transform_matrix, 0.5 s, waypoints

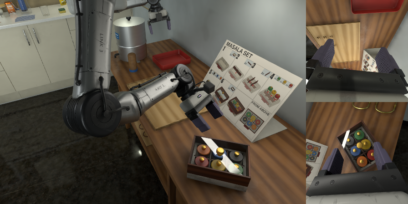R 301 -373 210, 48 -61 -64, -79 -62 -1, 70. L 277 355 269, 12 -12 -99, 99 3 12, 94. Base. Camera 61 -848 689, 9 79 -61, 98 -16 -6
right matrix: 0.388 -0.787 0.479 0.301 -0.504 -0.616 -0.605 -0.373 0.771 -0.006 -0.636 0.210; gripper: 0.070
left matrix: -0.018 0.993 0.120 0.277 0.993 0.032 -0.116 0.355 -0.119 0.117 -0.986 0.269; gripper: 0.094
base: 0.000 0.000 0.000

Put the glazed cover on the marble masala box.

done
